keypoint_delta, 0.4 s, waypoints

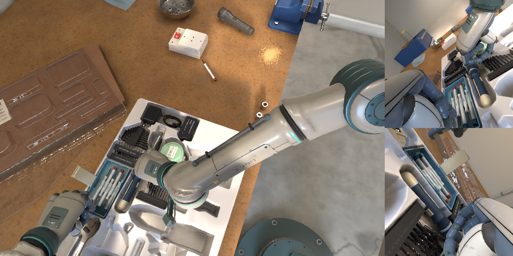R -118 672 197, 1 96 28, -92 -10 37, 0, tips 17 41 102, 20 52 102, 7 33 70, -8 29 64, -17 31 57. L -253 617 90, 3 99 17, -20 17 -96, 0, tips 22 -45 80, 18 -50 119, 6 -36 86, -9 -32 78, -20 -32 71. Camera 738, -2 90 44, 100 2 0

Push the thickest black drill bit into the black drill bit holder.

R496495506511503487502504489t500492503i498510502m500501511r499501510l500501512 L500500500t499500500i500500500m500500501r500500500l500500500
